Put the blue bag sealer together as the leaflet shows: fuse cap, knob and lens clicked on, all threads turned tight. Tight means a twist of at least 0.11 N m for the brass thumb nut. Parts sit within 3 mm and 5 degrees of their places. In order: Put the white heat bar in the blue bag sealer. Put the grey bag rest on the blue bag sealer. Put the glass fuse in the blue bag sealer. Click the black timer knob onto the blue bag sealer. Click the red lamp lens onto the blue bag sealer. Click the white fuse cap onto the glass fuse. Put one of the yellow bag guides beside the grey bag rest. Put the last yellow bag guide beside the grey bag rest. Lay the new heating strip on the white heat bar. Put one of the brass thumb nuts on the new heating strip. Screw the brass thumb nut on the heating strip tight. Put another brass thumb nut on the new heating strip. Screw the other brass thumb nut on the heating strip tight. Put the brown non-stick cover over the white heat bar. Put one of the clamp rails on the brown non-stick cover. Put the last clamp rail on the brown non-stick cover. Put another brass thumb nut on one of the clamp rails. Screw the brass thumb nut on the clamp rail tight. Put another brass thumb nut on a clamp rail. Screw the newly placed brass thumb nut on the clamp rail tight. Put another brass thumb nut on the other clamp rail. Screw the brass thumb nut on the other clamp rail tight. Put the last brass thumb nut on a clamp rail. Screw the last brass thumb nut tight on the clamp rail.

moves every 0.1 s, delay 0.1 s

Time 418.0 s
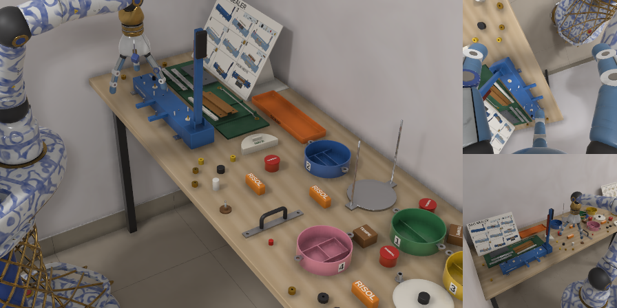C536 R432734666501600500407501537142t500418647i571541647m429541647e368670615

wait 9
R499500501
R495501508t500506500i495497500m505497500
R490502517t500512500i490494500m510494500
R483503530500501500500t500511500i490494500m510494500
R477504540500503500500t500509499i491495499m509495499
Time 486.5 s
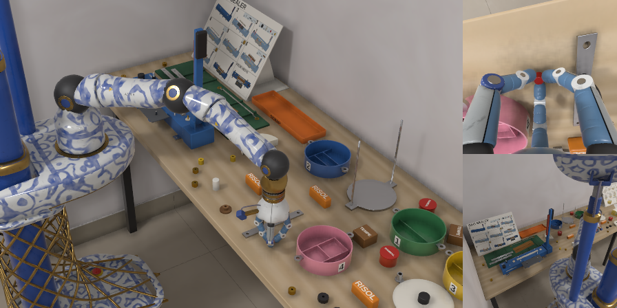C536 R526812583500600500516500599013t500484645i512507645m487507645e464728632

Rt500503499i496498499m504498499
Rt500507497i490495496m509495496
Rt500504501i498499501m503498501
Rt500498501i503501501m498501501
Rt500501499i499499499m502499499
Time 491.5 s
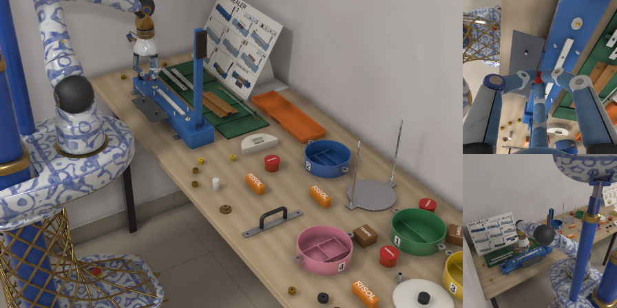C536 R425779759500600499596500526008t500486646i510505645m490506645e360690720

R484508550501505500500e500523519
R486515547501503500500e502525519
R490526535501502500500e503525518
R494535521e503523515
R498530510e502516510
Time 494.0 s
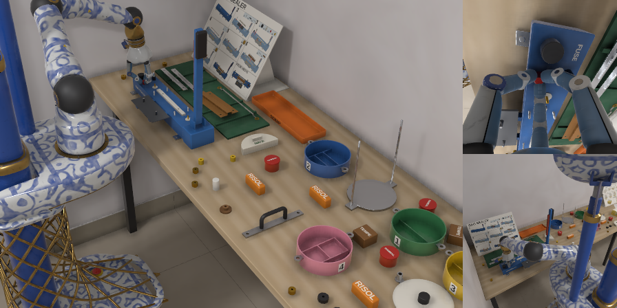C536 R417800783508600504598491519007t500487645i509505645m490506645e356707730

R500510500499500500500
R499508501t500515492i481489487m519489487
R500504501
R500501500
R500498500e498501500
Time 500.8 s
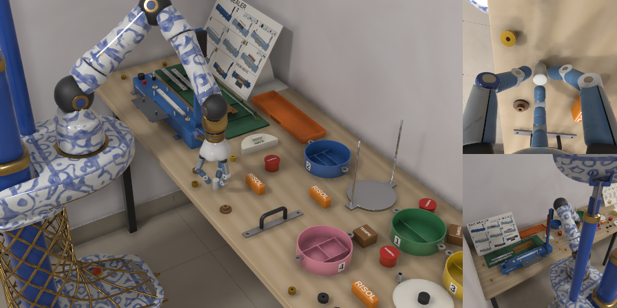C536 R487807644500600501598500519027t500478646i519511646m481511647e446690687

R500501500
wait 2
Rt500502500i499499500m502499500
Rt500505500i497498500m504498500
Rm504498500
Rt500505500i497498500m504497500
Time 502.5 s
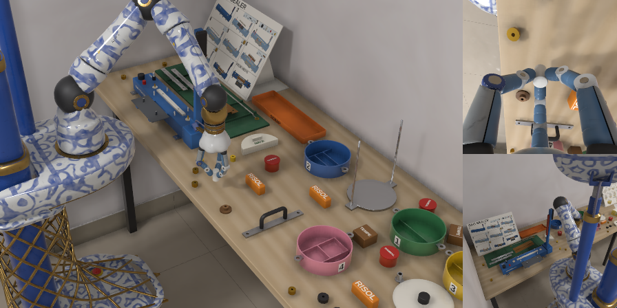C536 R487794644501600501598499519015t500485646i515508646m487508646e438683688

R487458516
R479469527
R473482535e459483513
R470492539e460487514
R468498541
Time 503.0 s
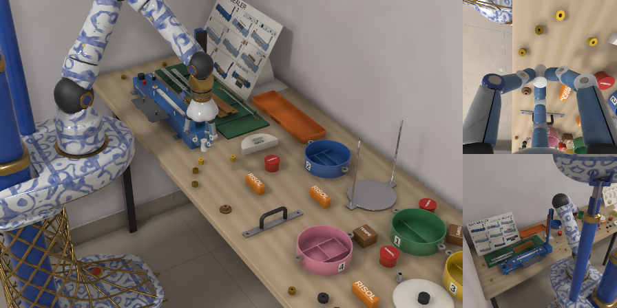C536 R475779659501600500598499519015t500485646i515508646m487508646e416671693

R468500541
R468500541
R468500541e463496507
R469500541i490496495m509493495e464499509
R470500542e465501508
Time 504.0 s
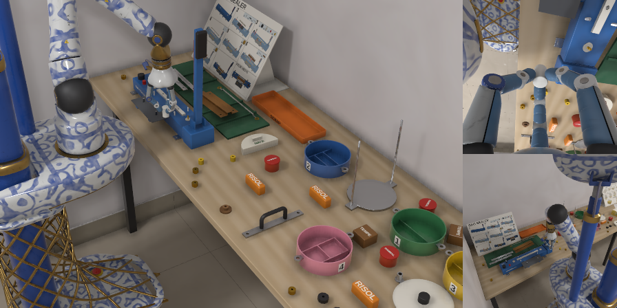C536 R443779707501600499598499519015t500485646i514508646m487508646e376671703

R488500550
R490499551
R491499551e489515517
R491500551e490517519
R491500551
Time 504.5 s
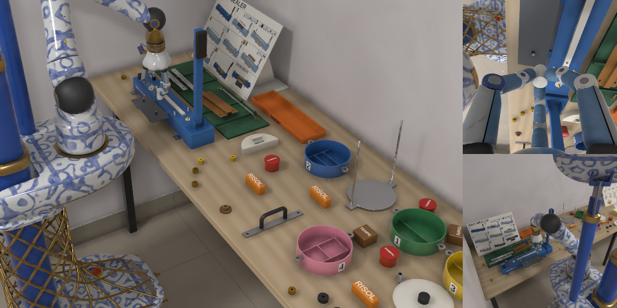C536 R437779735500600499598500519015t500485646i514508646m487508646e368679712

R491500551
R491500551
R491500551e498519519
R491500551501500500500e499521519
R491501551e503521518
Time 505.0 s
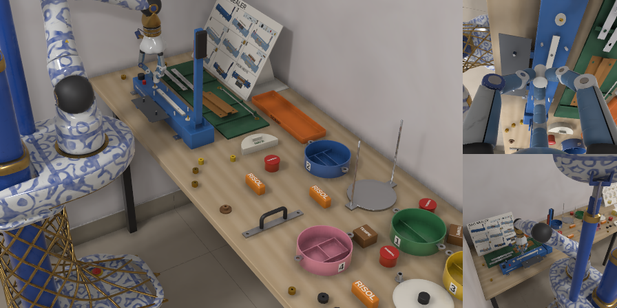C536 R431779763500600499598500519015t500485646i514509646m486508646e366689722

R492501551e506521518
R492503550e508522519
R492508546e509523518
R493512538
R497514523
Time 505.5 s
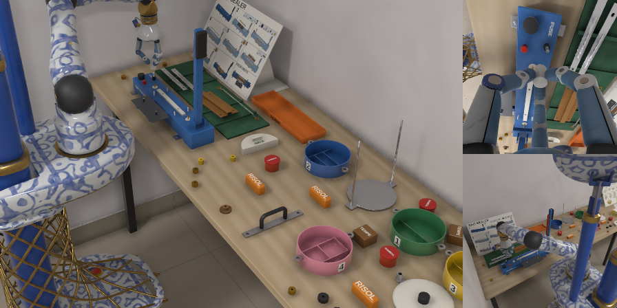C536 R425782788500600499598500519015t500485646i514509646m486508646e369702732

R500514509
R502508502
hold
hold
R500500500
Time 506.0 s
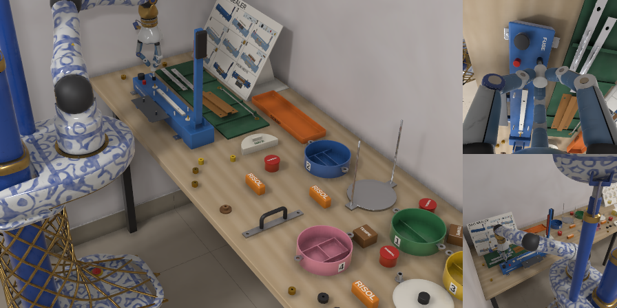C536 R425786791500600500598500519015t500485646i514509646m486508646e371704733

R500501500t500509496i489494494m512492493
R500503500t500511495i486492493m514491492
R500504500499500500500i486492492m515491491
R500504499
R500505499
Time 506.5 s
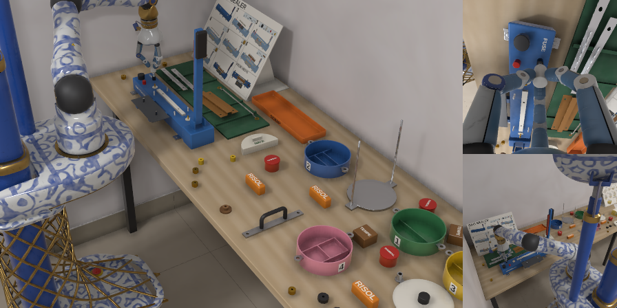C536 R425787791500600499598500519015t500485646i514508645m487507646e371705734

R500506500
R500507500
R500507500
R500507500
R500508500
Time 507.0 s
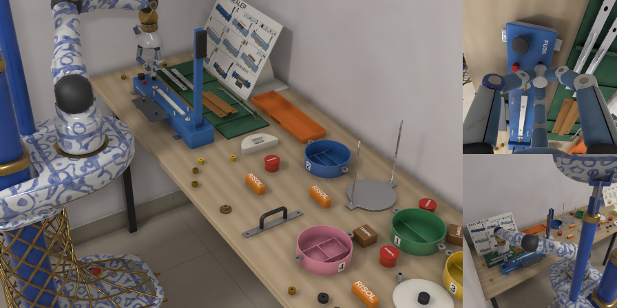C536 R425791791500600499598500519015t500485646i514508645m487507646e371707735

R500508500
R500508499
R501507499
R501504500
R500501500
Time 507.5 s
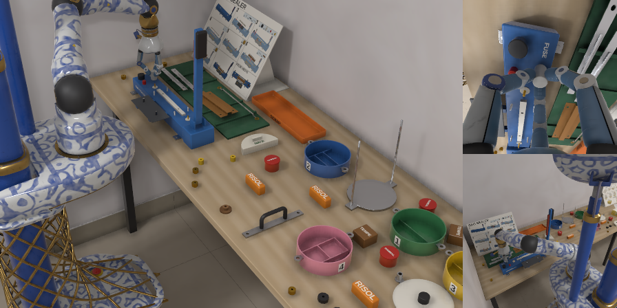C536 R425795791500600499598500519015t500485646i514508645m487507646e371708736

hold
hold
R500501500t500514493i483491490m517489490
R500503500t500517491i479489487m521487486
R500505500t500518490i479489486
R500507500e498507503
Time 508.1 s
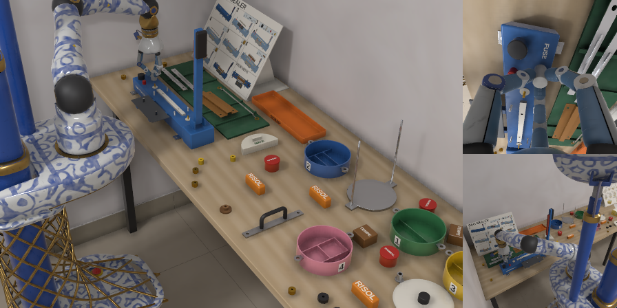C536 R425796791500600499598500519014t500485646i514508645m487507646e371709736

R500509500m521486486
R500510500
hold
R500508500i480488488m523488485
R500504500
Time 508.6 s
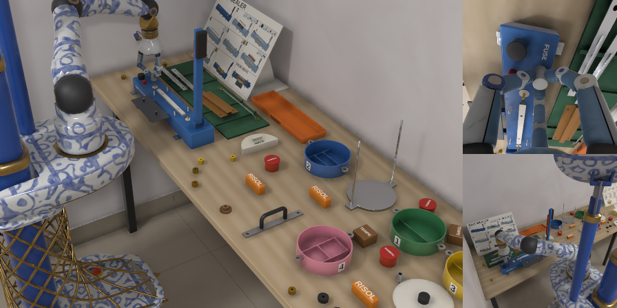C536 R425797791500600500598500519014t500486645i513508644m487507646e370710736

R500501500
R500498500
R500497500
R500497500
hold
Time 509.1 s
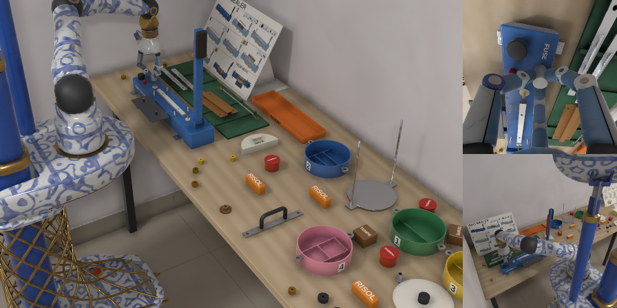C536 R425796791500600499598500519014t500485645i514508645m487507646e370709736

hold
R500500500
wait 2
Rt500517491i479488486m523487485
R500499500t500510495i487492493m514492492
R500498500t500502499i498499499m503499499
R500497500500499500500t500499500i501500500m500501500
R500497500t500499500i501501500m499501500
R500495500t500499499i501501499m499501499
R500490500500501500500t500498499i502501499m499501499
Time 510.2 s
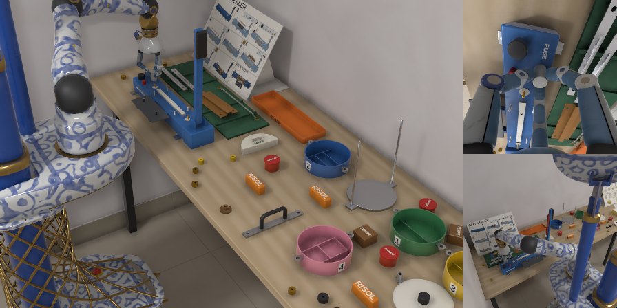C536 R425795791500600499598500520019t500483646i515509645m484509647e371709736

R500482497t500498499i502501500m499501499
R501469492t500498500m498501500
R503465483500499500500t500498501m497501500
R505474468500497501500t500498501i501501501e492476484
R508486456499496501500t500498501i502501501m499501500
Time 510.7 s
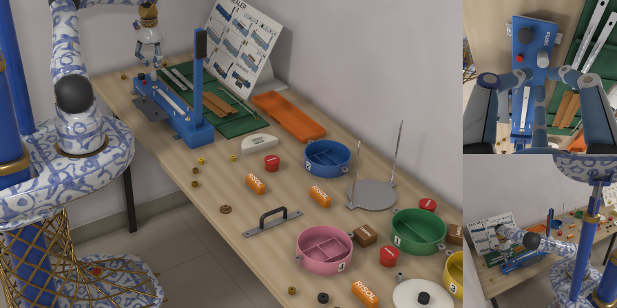C536 R426782785500600500598500520024t500480646i517510645m482510646e368698729

R508494452499496500500m499501501
R508499451499495500500
R509500450499495500500i501500501e497480481
R509500450499495500500t500499500e498482482
R508500450499495500500
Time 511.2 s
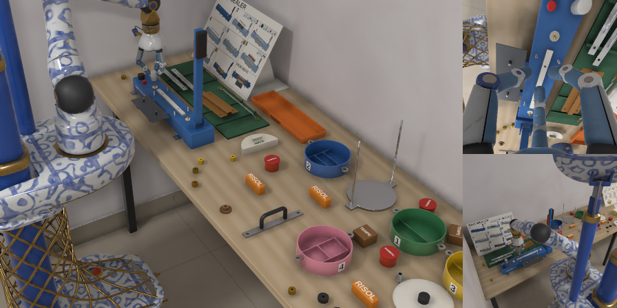C536 R431779759499600501596500529028t500479646i519511646m481511647e367685718

R509501450499496500500
R509501450499495500500
R508500452499495500500e505484482
R507500455499497500500
R506501463498498499500
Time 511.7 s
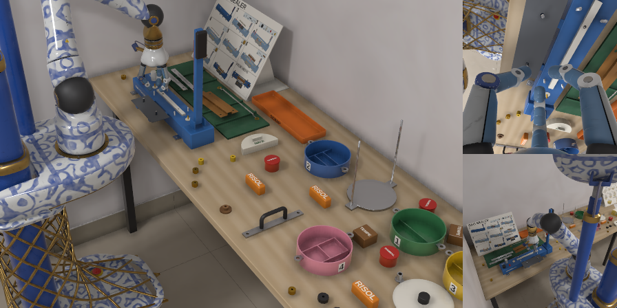C536 R436779732499600501593500537028t500478646i519511647m481511647e371674707

R505501475
R503500486499499500500
R501500494
hold
R500500500
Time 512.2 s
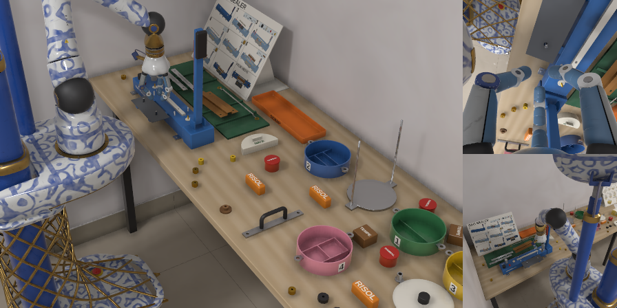C536 R437779722499600500592501539028t500478646i519511647m481511647e372672704

hold
hold
hold
B499497500
B498489500
B496480500
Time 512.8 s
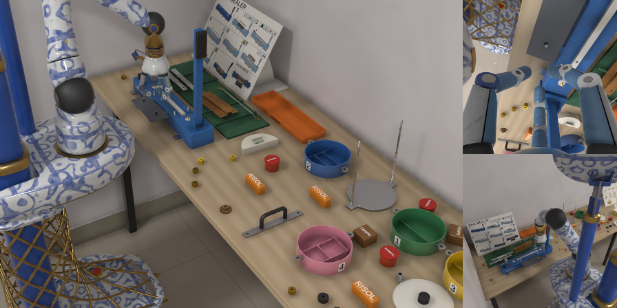C536 R438779721500600499592501539028t500478646i519511647m481511647e373672702

B494473500
B492466500
B490460500
B489456500
B489453500
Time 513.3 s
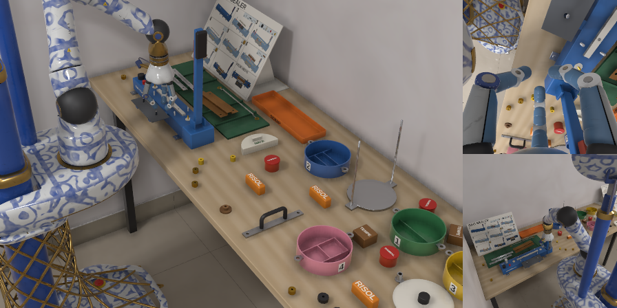C536 R444779703500600500592501539028t500478646i519511647m481511647e379672682

B489451500
B489451500
B489453500
B490456500
B492462500
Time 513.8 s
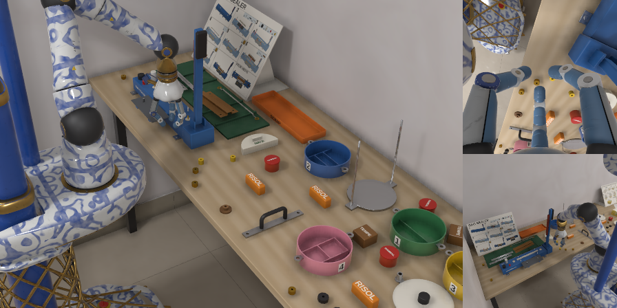C536 R452779677499600500592501539028t500478646i519511647m481511647e387672657

B493468500
B494475500
B496484500
B498493500
hold
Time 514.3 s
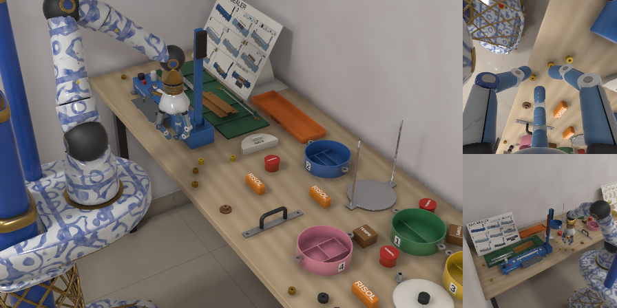C536 R457779663499600500592501539028t500478646i519511647m481511647e391672645

hold
hold
R508500503
R518500507
R532499512500498500500
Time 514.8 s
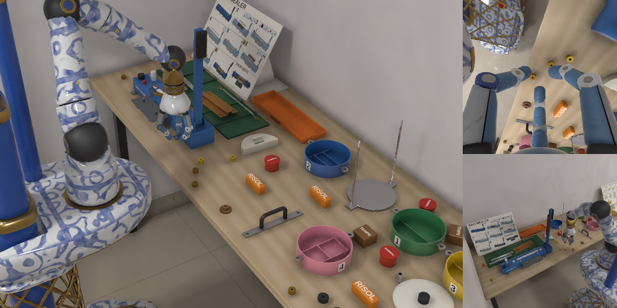C536 R459779665499600500592501539028t500478646i519511647m481511647e394673648

R542499516500496500500e530514524
R547500519500496499500e532518525
R548500519501496499500e534520522
R547505518501496499500e536521520
R545512518501496499500e537524519
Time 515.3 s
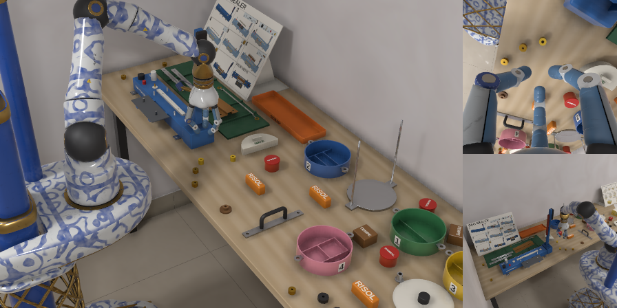C536 R483780674499600499589501545028t500478646i519511647m481511647e413684661

R537525515501495499500e534526517
R527536511501495499500e528527515
R516541506e520524513
R507540502501498498500e513519510
R502530500e507513506
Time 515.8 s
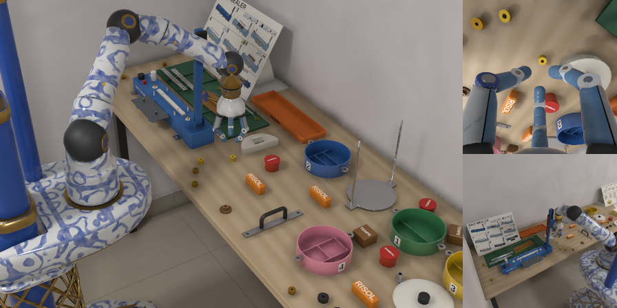C536 R498797680499600499586501551028t500478646i519511647m481511647e428698670

R500518500501500499500
R499508500
hold
hold
R501504500t500502500i498499500m502499500
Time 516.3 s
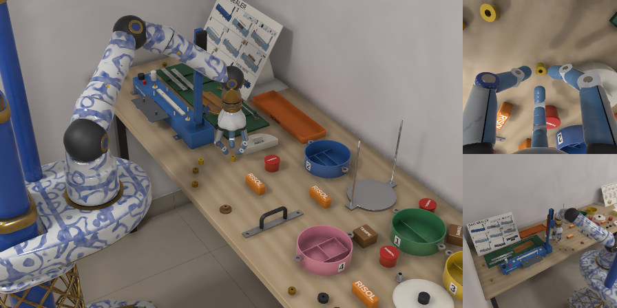C536 R498804680500600500586500551028t500478646i519511647m481511647e429700670

R502510500t500503499i495497498m505497498
R502513500t500501500i499499500m501499500
R501514500
R501512500
R500508500
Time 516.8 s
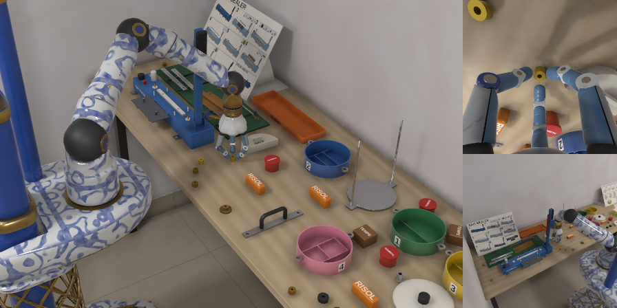C536 R499810681500600500586500551024t500479646i517510647m482510647e431704672

hold
R500501499
hold
hold
Rt500502500i497499500m503499500
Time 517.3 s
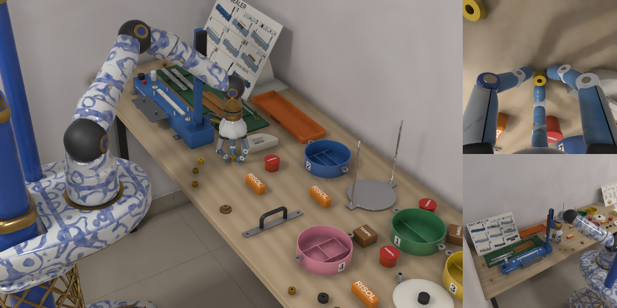C536 R499812680500600500586500551024t500479646i518510647m482510647e432704672

Rt500504500i495498500m505498500
hold
Rt500504501i495497500m505497500
Rt500504501i495497500m505497500
Rt500502500i497498500m503498500
Rt500503498i495497497m505497497
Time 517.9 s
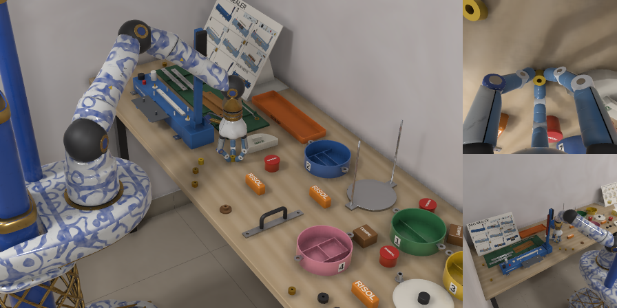C536 R499812680500600500586500551014t500484648i513507648m487507648e432704672

R500500500t500506496i491495494m509495494
R500498500t500509495i489493493m511493493
R500491500i490494494
R500480500m510494494
R499465500e490485495
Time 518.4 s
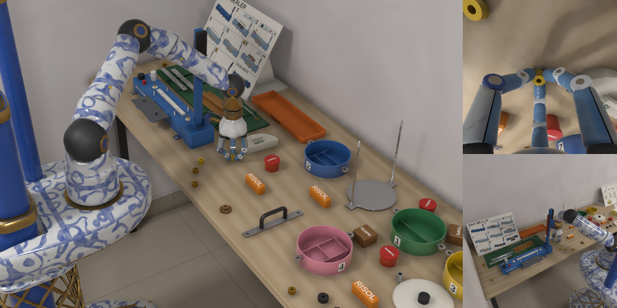C536 R499809681500600500586500551012t500485646i511507646m489507646e430701670

R498454499e486480492
R493450498e484475488
R486452496e479473486
R473462493e471473485
R460474490
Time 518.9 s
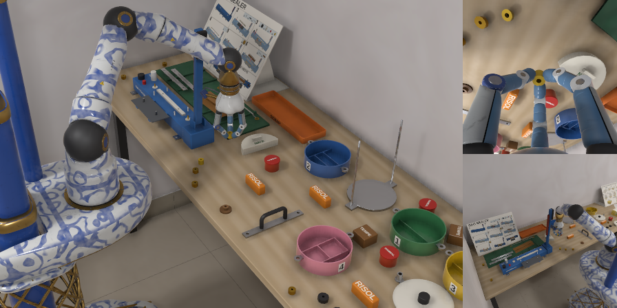C536 R494784679501600501586499552012t500485646i511507646m489507646e418687664

R452486488
R448495488
R447499493e462483481
R448501501e463489484
R451501514e467495488
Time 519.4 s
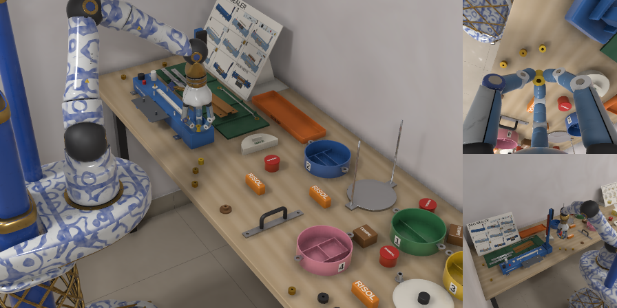C536 R467779674501600501586499551012t500485646i511507646m489507646e397675652

R457500526e471502495
R465500537i491493495m509494495e477509505
R473500544500500501500e484514512
R477500547e488516515
R478500548e490517517
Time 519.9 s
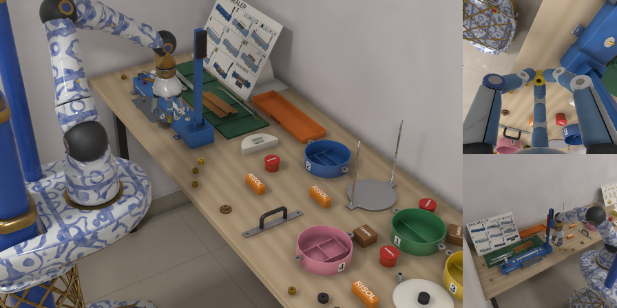C536 R447779692501600499586500551012t500484646i511507646m489507646e384681654

R478500549e492518517
R479500549e495519517
R479499549e497520517
R479499549e498521518
R479500549e501522519
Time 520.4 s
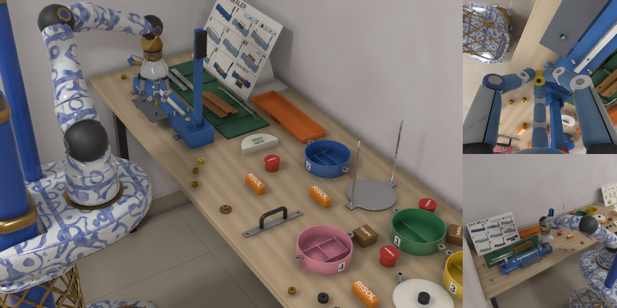C536 R434779719500600499586500551012t500484646i511507646m489507646e381692665

R479501549e504524519
R479505548e507527520
R481511546e509529520
R485521537e509529518
R490529525
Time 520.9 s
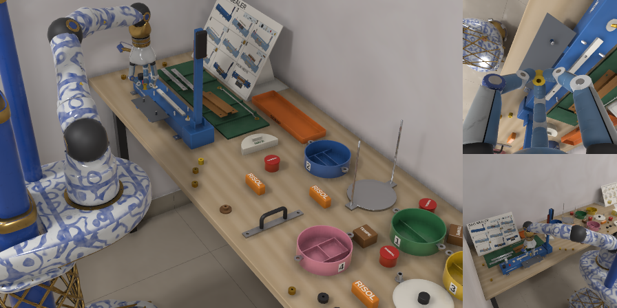C536 R422782745500600499586500551012t500484646i512507646m489507646e384708676

R496526513
R500518504
R501509500
hold
hold
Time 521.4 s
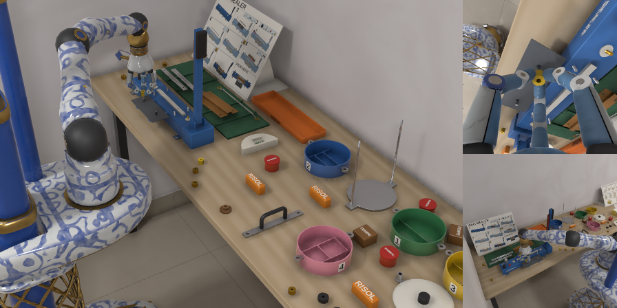C536 R420793749500600499586500551012t500484646i512507646m489507646e385713678

hold
R501502500501500501500
R501505500i491492494m508493495
R501505500500500501500
R500505500
